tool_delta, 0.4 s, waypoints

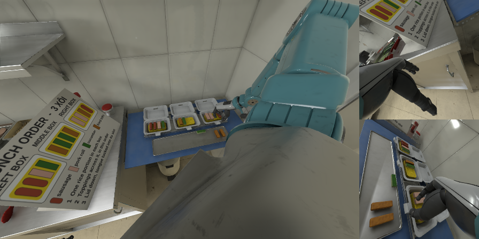R 234 536 474, 0 100 1, -84 0 54, 16, tips 15 24 124, 15 67 125, 7 43 74. L -341 586 -87, 0 100 0, 74 0 -67, 96, tips 15 12 123, 21 -106 124, 4 -106 125. Base. Head -48 49. Camera 627, 0 76 65, 100 0 0

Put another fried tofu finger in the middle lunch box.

R534452510500501420494t500503500i500500500m499500501 L500500500 B500500500
